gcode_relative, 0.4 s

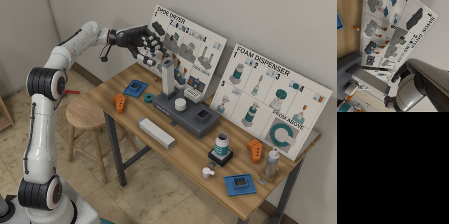R 718 98 1034, -1 -98 -17, 100 -1 -3, 31, tips 21 30 176, 21 103 178, 9 62 103, -14 58 91, -31 57 81. Base. Camera -96 -792 1966, 48 50 -72, 70 -72 -3

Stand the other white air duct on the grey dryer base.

G91 G1 X-41.5 Y-25.7 Z41.4 A9.3 B-0.5 C0.0 S30.9
M100 (middle) -0.5 1.8 1.3
M100 (ring) -0.2 0.1 1.1
M100 (little) 0.5 0.4 2.1
